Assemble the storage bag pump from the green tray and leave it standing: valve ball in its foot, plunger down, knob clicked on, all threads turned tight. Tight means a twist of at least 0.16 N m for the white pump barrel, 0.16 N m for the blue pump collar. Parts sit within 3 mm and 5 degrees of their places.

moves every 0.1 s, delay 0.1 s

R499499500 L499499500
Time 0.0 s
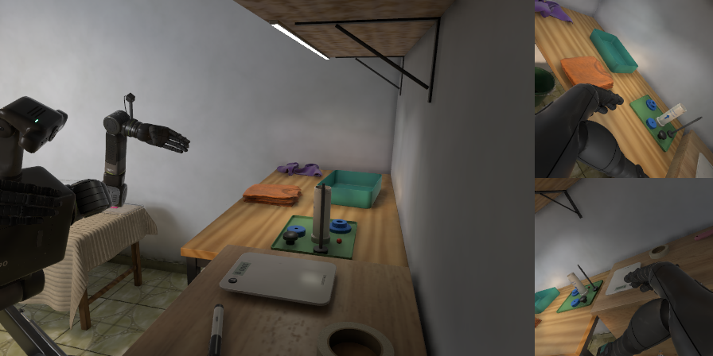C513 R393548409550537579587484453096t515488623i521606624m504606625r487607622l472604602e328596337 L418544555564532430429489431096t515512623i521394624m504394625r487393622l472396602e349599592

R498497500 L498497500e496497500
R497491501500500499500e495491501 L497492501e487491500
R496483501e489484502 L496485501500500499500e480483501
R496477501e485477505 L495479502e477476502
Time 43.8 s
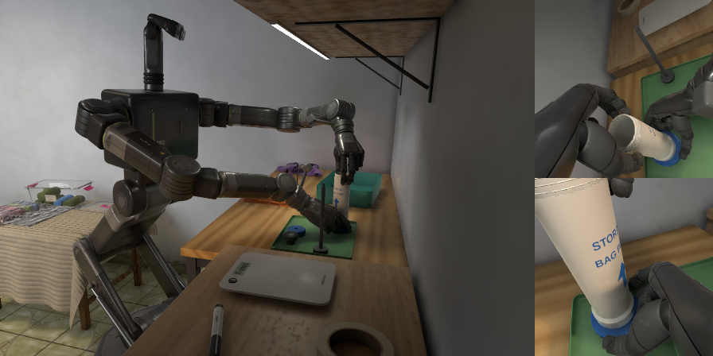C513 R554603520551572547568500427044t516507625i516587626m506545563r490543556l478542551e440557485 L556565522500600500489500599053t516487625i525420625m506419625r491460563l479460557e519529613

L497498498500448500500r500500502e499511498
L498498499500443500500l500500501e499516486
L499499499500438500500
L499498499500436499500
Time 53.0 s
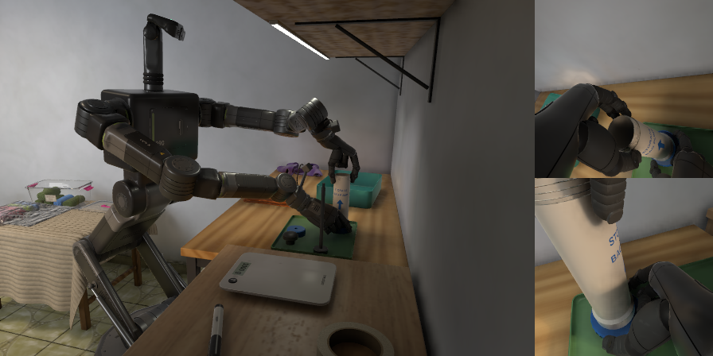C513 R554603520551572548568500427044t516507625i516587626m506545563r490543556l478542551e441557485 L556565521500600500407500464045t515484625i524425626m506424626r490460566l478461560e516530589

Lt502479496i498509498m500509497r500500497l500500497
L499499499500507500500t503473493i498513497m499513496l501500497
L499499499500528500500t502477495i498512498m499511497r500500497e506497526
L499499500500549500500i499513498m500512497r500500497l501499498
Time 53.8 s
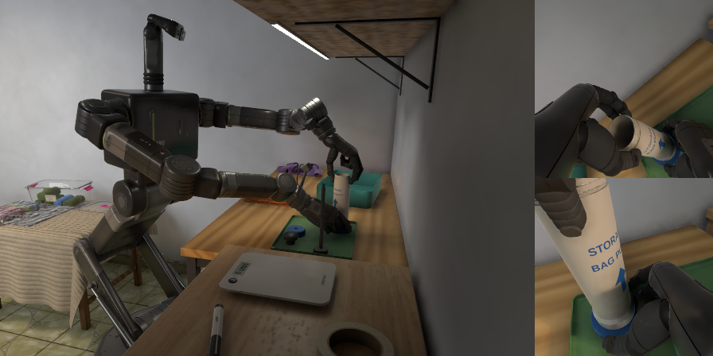C513 R554603520551572547568500427044t516507625i516587626m506545563r490543556l478542551e441557485 L556566522500600501410499544042t516482624i524426625m506425625r491460560l479460555e519530607

L499499500499558500500r499499497l500499498
L499499500499554500500t499488498i499507499m500506499
L499499499499552500500t500494499i500503499m500503499r500500499
L499499500499553500500t501500500i500499500m501500500r501501501l500501501
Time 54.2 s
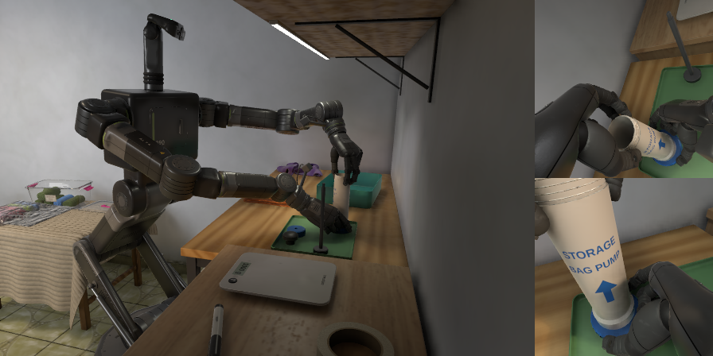C513 R554603520551572547568500427044t516507625i516587626m506545563r490543556l478542551e440557485 L556566522501600501463499593042t515482624i524426626m506425625r490459557l478459553e518531615

L499499499499548501500t500501500m500499500
L499499499499531501500t500501500i500498500m500498500r500500501
L499498499500507500500t499502500i500498500m500497500
L499498500500479499500t499502500i500496500m500496500e501496517
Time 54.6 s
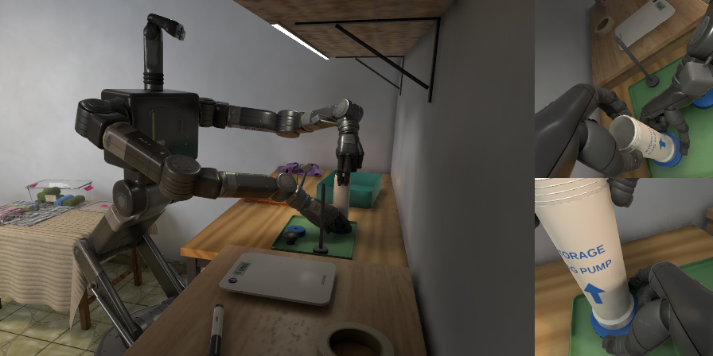C513 R554603520551572547568500427044t516507625i516587626m506545563r490543556l478542551e440557485 L556566521500600500514500599046t517485624i524424626m506423625r491460559l478460554e518532607

L498498501501459499500t499505500i500494500m500495500r500500503l500500502
L498499501500450500500t499503500m500497500r500500504
L498499499499449500500r500501503e499505510
L498499499499448500500i499500500r500500502l500500502e499509498
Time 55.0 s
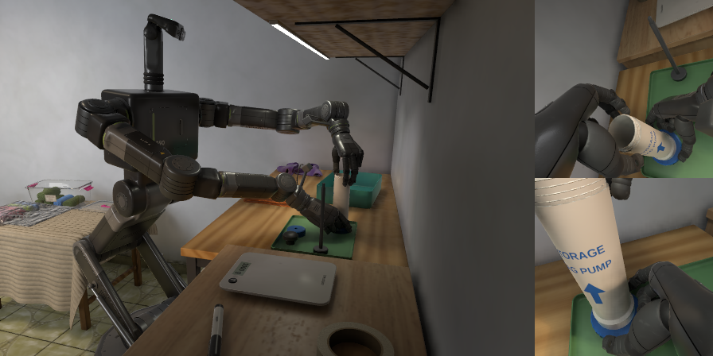C513 R554603520551572547568500427044t516507625i516587626m506545563r490543556l478542551e440557485 L556566522500600501465499594056t515489625i524418626m506418625r491460562l478460555e518530614

L498499498500445500500r500500502
L499498499500443500500r499499504l501501504
L499498499500440500500t500499500
L499498499500438500500t500496500i500503500m500504500
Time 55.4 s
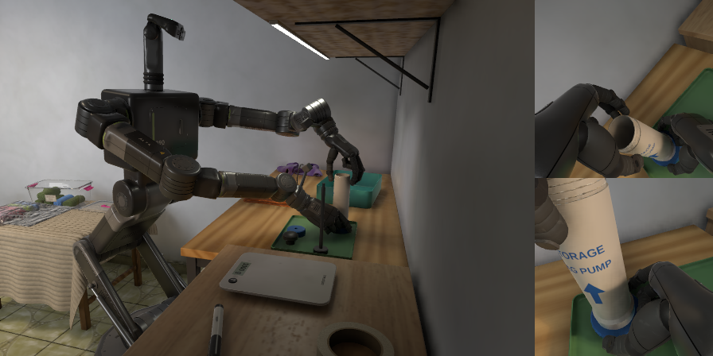C513 R554603520551572547568500427044t516507625i516587626m506545563r490543556l478542551e440557485 L556566522500600500417500555056t515489624i523418626m506418625r491460564l478461557e518532611

L498499499501436500500t500495500i500505500m500505500
L498499500502441500500t500495500m500505500e492494445
L497499500502461500500t500496500i500505500m500505500
L498498501501488500500t500496500i500505500m500501500
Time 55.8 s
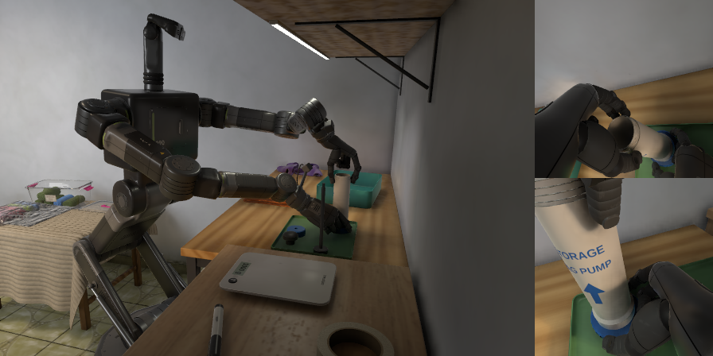C513 R554603520551572547568500427044t516507625i516587626m506545563r490543556l478542551e441557485 L556566521500600500404500471047t515484625i523423626m506423626r490460566l479461560e517532593

L498499501501522500500t500500499i500501500
L499500501501546500500t501487498i500505499m500507498r500500498l500500499
L498500501500560500500t501475494i499511497m500513496r500500497l500500497
L498499500500563500500t501471493i499514497m500515496l501500497e504502549
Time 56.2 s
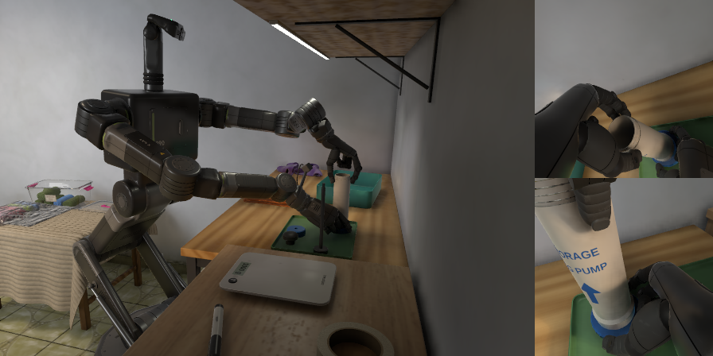C513 R554603520551572547568500427044t516507625i516587626m506545563r490543556l478542551e441557485 L556566521500600501400500502043t516483624i524425625m506424625r490460566l479461559e518532596

L498499500500563500500t501474493i499512497m500513496r500500497
L499499500500562500500t501475494r500500497l501499497e500498533
L499499500499559500500t500477495i499512498m500512497
L499498500499556500500t500481496i499510498m500511497r500500498l500500498
